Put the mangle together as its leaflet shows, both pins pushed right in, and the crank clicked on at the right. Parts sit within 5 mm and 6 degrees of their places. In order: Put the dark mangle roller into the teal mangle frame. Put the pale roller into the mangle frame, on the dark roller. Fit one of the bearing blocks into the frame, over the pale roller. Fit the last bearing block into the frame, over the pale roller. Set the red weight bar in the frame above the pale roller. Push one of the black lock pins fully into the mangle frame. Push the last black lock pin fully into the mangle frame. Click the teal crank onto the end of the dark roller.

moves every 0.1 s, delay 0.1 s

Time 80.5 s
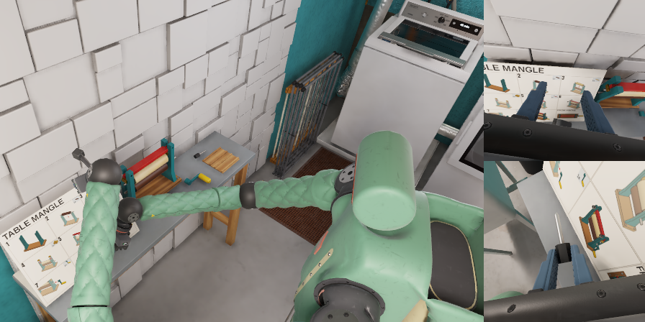C542 R416807449458585468439500579021e549788517 L405730465450570551572500570053e454737322

R531482550500519500500e534504523
R531483550500518500500
R532482551500519500500
R532482550500519500500
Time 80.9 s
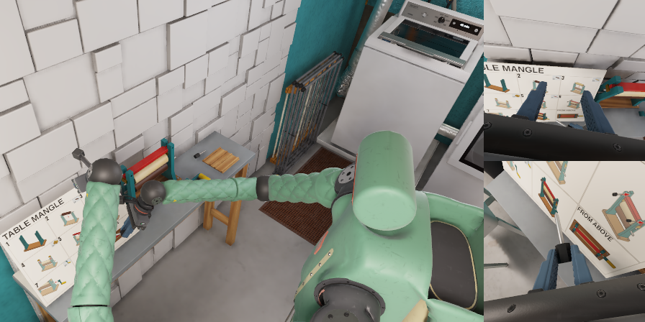C542 R429800471450584480463500593021e566789530 L405730465450570551572500570053e454737322

R533482551500519500500
R532482551500518500500e530496518
R532482549500518499500
R533482551500519499500
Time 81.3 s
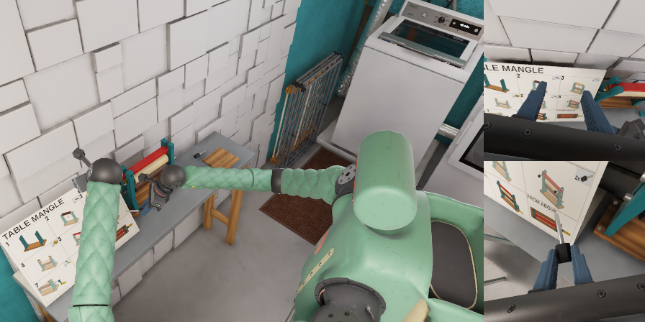C542 R443792493447584494489501599021e581787541 L405730465450570551572500570053e454737322

R533481551501519500500
R533482550501519500500
R533482550500519500500
R532482550500518500500e525491512
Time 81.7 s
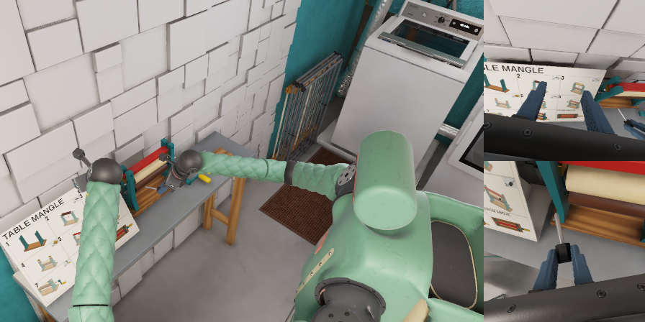C542 R457785515447584509518500598021e596782549 L405730465450570551572500570053e454737322

R533482550501519499500
R534482550501519499500
R531483545500517500500
R528484542500515500500
